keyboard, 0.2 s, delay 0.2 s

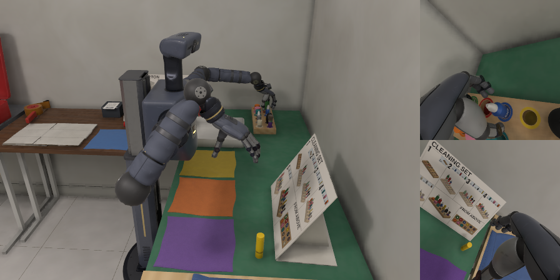R 70 486 871, 0 100 0, 100 0 -8, 96, tips 15 -12 123, 21 106 124, 4 106 125, -13 107 122, -28 104 102. L 351 754 1945, 0 100 0, -83 0 -55, 56, tips 15 -11 125, 24 -82 125, 6 -82 125, -10 -41 65, -21 -39 60. Base. Camera 842, 0 45 89, 100 1 0

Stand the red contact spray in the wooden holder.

L> a14 r29 w2 q2 x1
